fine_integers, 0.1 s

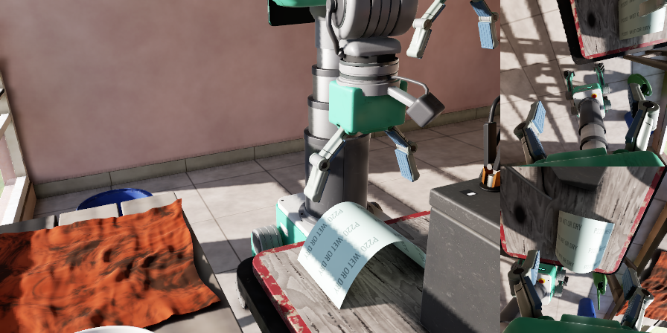R 515 -259 735, -1 -1 -100, 0 -100 1, 116. L 401 -35 864, 0 0 -100, 0 -100 0, 116. Camera 952 -549 975, -88 29 -37, 34 94 -6
51471,-25924,73480,31365,-3,-141,11600,40067,-3497,86443,-31398,-12,22,11600

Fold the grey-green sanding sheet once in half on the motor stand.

51890,-25807,73001,31377,-1,-29,11600,40019,-3514,86466,-31407,-14,7,11600
